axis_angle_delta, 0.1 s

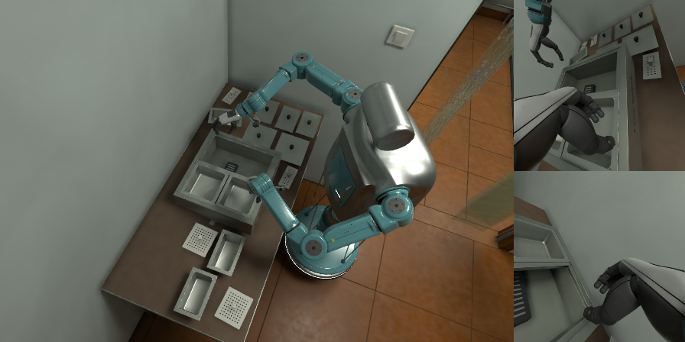R 580 -335 207, 21 0 -98, 98 0 21, 39, tips 15 20 124, 21 74 126, 4 74 125. L 481 -8 174, -3 20 -98, -17 96 20, 39, tips 15 -20 124, 21 -74 125, 4 -73 125. Base. Camera 663 600 1426, -14 -50 -86, -98 16 7

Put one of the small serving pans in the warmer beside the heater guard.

right position: 0.0 0.0 0.0; gripper: 3.9; thumb: 0.0 0.0 0.0; index: 0.0 0.0 0.0; middle: 0.0 0.0 0.0
left position: 0.0 0.0 1.0; rotation: 0.75 0.58 0.32 0.1; gripper: 3.9; thumb: 0.0 0.0 0.0; index: 0.0 0.0 0.0; middle: 0.0 0.0 0.0
base: 0.0 0.0 0.0
